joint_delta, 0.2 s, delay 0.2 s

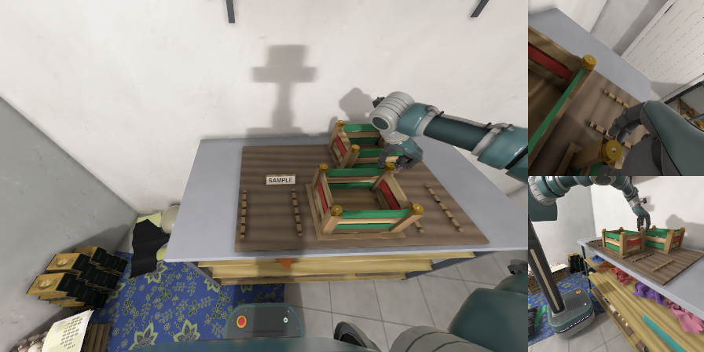R joints 105 63 -113 94 65 -102 124, 509 -443 962, -1 0 -100, -9 -100 0, 38, tips 15 20 124, 24 73 125, 7 73 126, -10 41 61, -22 40 56. Torso joints 673. Base. Camera 119 -21 1393, 64 -1 -77, -2 -100 -1

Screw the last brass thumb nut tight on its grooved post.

R510502507502503487492499t500500500i500500500m500500500r500500504l501499503 B500500500
